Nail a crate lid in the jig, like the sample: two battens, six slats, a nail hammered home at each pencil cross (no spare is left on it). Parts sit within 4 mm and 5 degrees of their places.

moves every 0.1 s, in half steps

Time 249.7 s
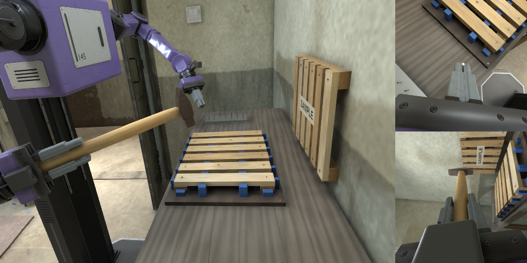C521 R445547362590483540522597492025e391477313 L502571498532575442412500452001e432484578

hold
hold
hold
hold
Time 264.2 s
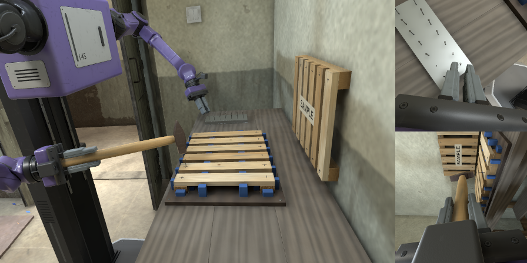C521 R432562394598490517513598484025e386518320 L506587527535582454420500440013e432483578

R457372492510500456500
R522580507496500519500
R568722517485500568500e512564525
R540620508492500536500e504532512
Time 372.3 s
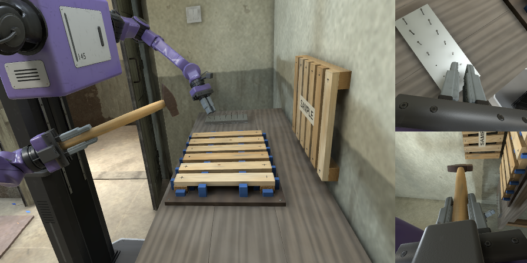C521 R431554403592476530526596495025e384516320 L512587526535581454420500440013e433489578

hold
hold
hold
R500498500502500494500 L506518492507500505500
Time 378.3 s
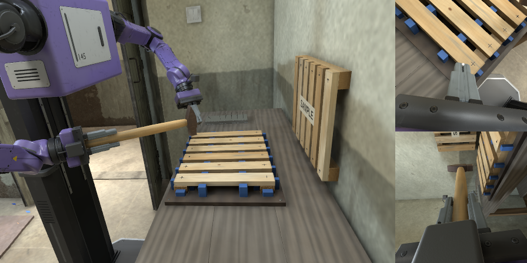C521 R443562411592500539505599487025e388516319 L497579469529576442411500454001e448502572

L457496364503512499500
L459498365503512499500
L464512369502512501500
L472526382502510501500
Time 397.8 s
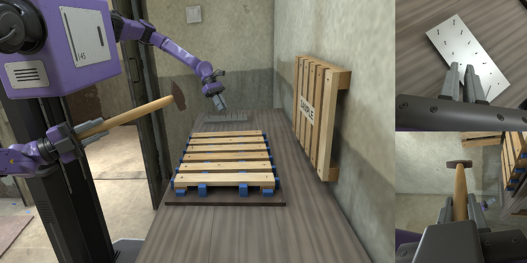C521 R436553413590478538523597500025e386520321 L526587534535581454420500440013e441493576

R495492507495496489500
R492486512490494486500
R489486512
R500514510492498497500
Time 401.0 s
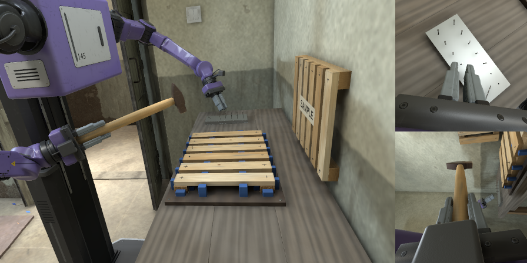C521 R436555414589479540523597500025e385521322 L526587534535581454420500440013e441493576

R559722531473500564500
R531608514487500530500
R473396486515500464500e492470483
R442316475523498448500
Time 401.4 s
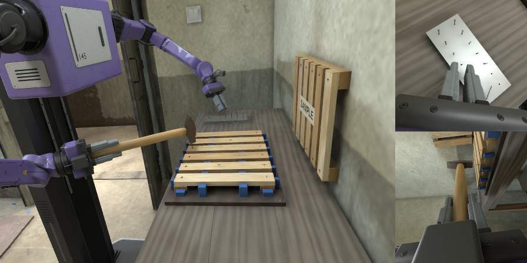C521 R439566416591492541511599495025e387526325 L527587534535581454420500440013e441493576

R461366483517500461500
R519578511492500519500
R562722530473500564500
R533608515488500528500e503534517
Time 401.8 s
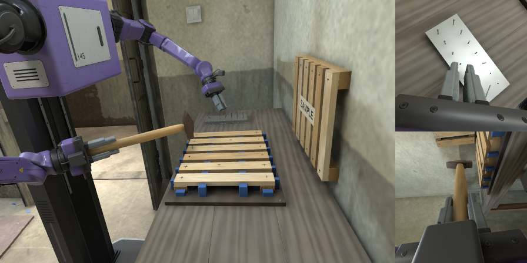C521 R441574417591501541503600491026e386525324 L526587534535581454420500440013e441493576

R475396488515500464500e492470483
R440316474522498447500
R453342480
R475428490512500472500
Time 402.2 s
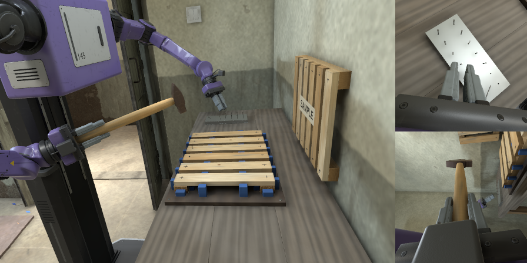C521 R435554414589478541524597500025e385520322 L526587534535581454420500440013e441493576

hold
hold
hold
hold
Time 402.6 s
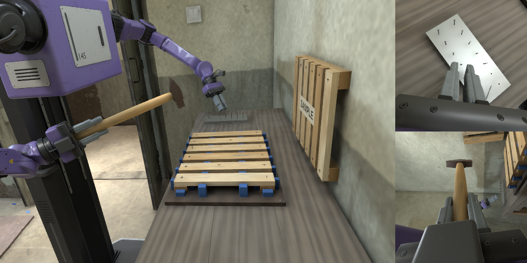C521 R435552414589477540525597501025e385519321 L527587534535581454420500440013e441493576

hold
hold
R497498501496498492500
R492500502490498490500
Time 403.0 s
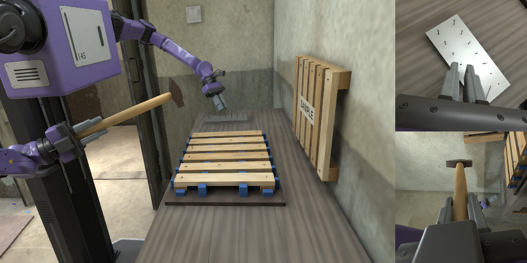C521 R435552414588476541526597500025e385519321 L527587534535581454420500440013e441493576

R490500500490498490500
R499524504490500500500
R537648520480500540500
R565744532470500569500
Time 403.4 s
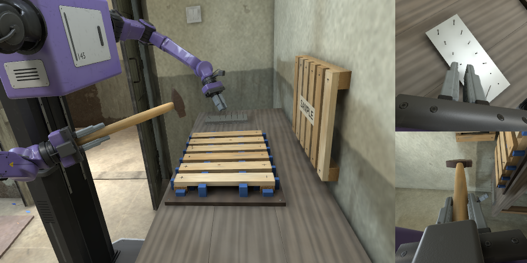C521 R436563415590489543517598491025e385520322 L526587534535581454420500440013e441493576

R531614514487500530500e502536518
R476398486514500466500e492470483
R446318473522500447500
R464368482517500461500
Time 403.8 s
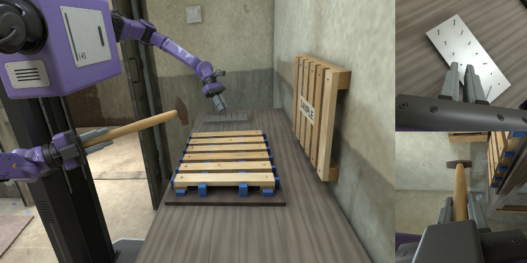C521 R435558414589483543522597493025e385521322 L527587534535581454420500440013e441493576

R519578511493500517500
R559722531475500565500
R533608515489500531500e502534518
R475396488515500464500
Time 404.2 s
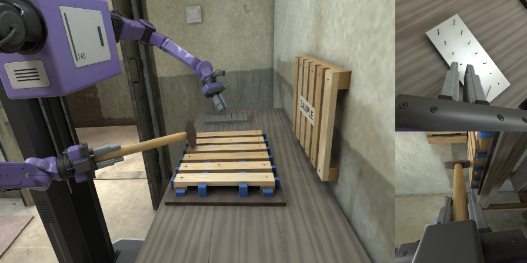C521 R440575417590498543508599488025e387527325 L527587534535581454420500440013e441493576

R443314473522500447500
R456344480
R477428491509500480500
hold
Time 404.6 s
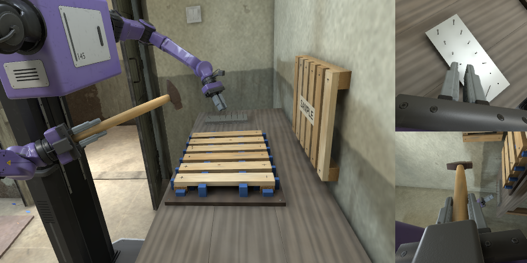C521 R433553414588478542526596495025e385519321 L526587534535581454420500440013e441493576

hold
R500494500
hold
R498496499503500492500
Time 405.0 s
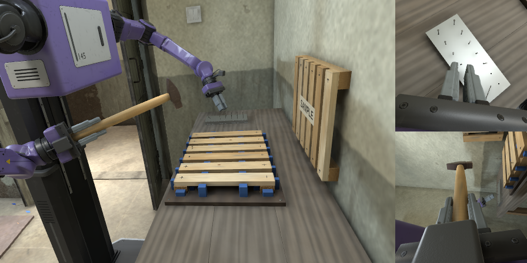C521 R433553414588478542526596495025e385518321 L526587534535581454420500440013e441493576

hold
hold
hold
R503496499509500497500
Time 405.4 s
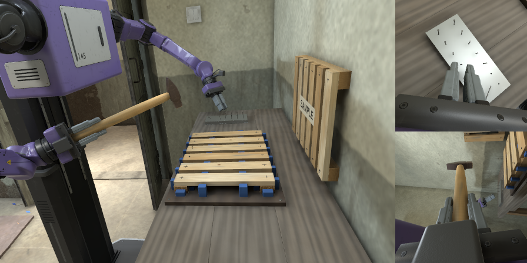C521 R434553414588477542527596496025e385519321 L527587534535581454420500440013e441493576

R511522502513500506500
R545648519496502545500
R568746532479500573500e508578544
R533614515492500533500e498534518
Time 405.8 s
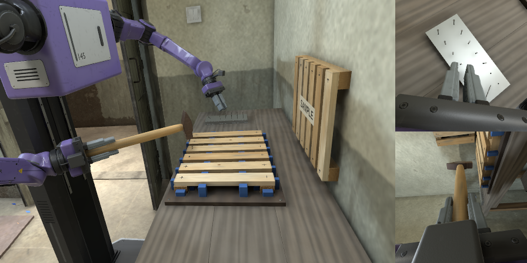C521 R440575417591501542503600492026e386524324 L526587534535581454420500440013e441493576

R473398486516500465500
R443316473523500448500
R461368483518500459500
R519578511493500517500
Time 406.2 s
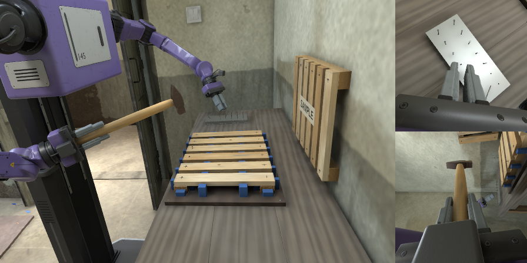C521 R435556414589479541522597501025e385521322 L526587534535581454420500440013e441493576

R562722530473500564500e510566536
R533608515487500530500e500532517
R473398486514500466500e492470483
R440318474522498447500
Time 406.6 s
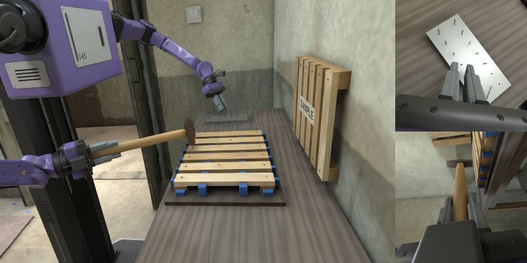C521 R438567415591493542510599496025e386526325 L527587534535581454420500440013e441493576

R461368483518500459500
R519578511493500517500
R562722530473500564500
R533608515487500530500e503530514
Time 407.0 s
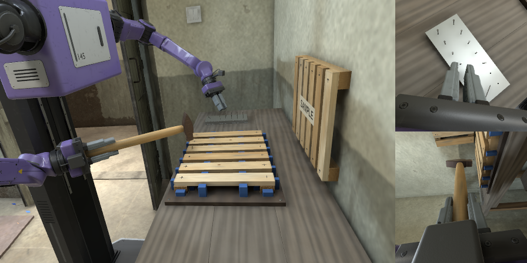C521 R440575417591501541502600492026e386525324 L526587534535581454420500440013e441493576

R473396486515500464500e492470483
R440314474522498447500
R454342478521500451500
R477428491
